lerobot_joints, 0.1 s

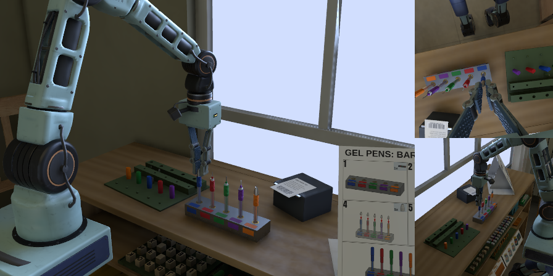R joints -5 17 -21 113 8 51 161, 445 -93 138, 0 1 -100, 1 100 1, 10. Torso joints 282. Camera -509 -759 644, 78 52 -34, 56 -83 -1
{"j1.pos": -5.4, "j2.pos": 17.3, "j3.pos": -21.2, "j4.pos": 113.1, "j5.pos": 8.3, "j6.pos": 51.1, "j7.pos": 160.6, "grip.pos": 7, "t1.pos": 282.5}

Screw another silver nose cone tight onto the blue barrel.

{"j1.pos": -17.3, "j2.pos": 19.2, "j3.pos": -35.3, "j4.pos": 113.3, "j5.pos": 14.0, "j6.pos": 51.8, "j7.pos": 172.3, "grip.pos": 0, "t1.pos": 282.6}
